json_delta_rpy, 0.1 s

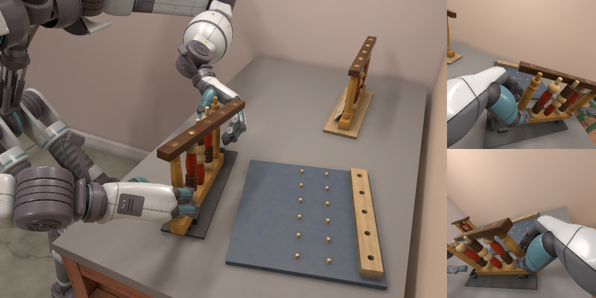R 659 -204 117, -8 82 -57, 100 10 0, 17, tips 21 39 153, 29 76 155, 6 76 154. L 613 42 102, 19 -80 -57, -97 -23 0, 34, tips 21 -31 153, 34 -86 155, 9 -85 154. Base. Camera 1012 -674 627, -38 73 -57, 89 46 0

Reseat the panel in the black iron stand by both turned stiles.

{"right": {"grip": 0.01}, "left": {"grip": 0.21}}
